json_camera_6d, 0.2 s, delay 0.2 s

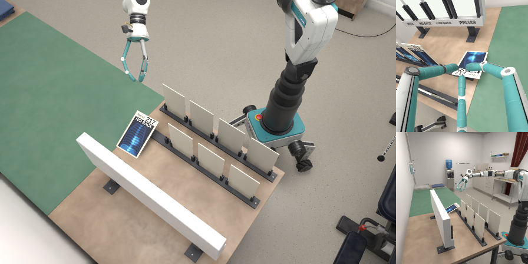R -231 -206 1155, -1 99 10, -61 -9 79, 18, tips 0 -15 199, 13 7 199, -13 7 199. Base. Camera 1103, 0 -51 -86
{"arm": {"position": [-0.231, -0.206, 1.155], "rotation": [-0.796, 0.049, -0.603, -0.605, -0.087, 0.791], "gripper": 0.018, "thumb": [0.000, -0.015, 0.199], "index": [0.013, 0.007, 0.199], "middle": [-0.013, 0.007, 0.199]}, "base": [0.000, 0.000, 0.000]}

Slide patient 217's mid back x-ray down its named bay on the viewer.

{"arm": {"position": [-0.235, -0.188, 1.205], "rotation": [-0.947, -0.056, -0.315, -0.314, -0.031, 0.949], "gripper": 0.017, "thumb": [0.000, -0.015, 0.199], "index": [0.013, 0.007, 0.199], "middle": [-0.013, 0.007, 0.199]}, "base": [0.000, 0.000, 0.000]}
